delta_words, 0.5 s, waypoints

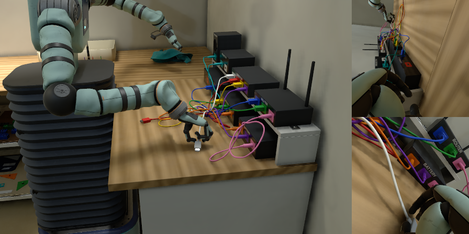R 64 520 907, 9 99 -10, 99 -10 -13, 8, tips 14 25 90, 15 54 92, 5 36 63. L 17 413 1683, 60 79 14, -23 0 97, 8, tips 14 -25 90, 15 -54 92, 6 -37 62. Base. Camera 531, -1 43 90, 100 2 0

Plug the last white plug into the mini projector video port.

R down 3 close 4t501504500i501495500m500500500 L right 0 close 1t500500500i500500500m500500499 B500500500
